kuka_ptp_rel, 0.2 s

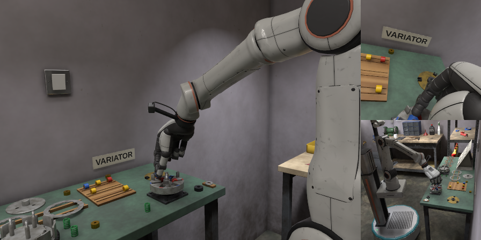R joints 28 -6 118 -6 34 8, 561 -220 91, 15 17 -97, 73 -68 -1, 0, tips 31 52 178, 31 84 176, 9 62 105, -14 56 94, -30 54 88. Torso joints 365. Camera 66 444 370, 53 -84 -14, -85 -53 -3

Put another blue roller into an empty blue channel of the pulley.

PTP_REL {A1 0.26, A2 0.35, A3 -0.20, A4 1.07, A5 0.24, A6 -1.61}
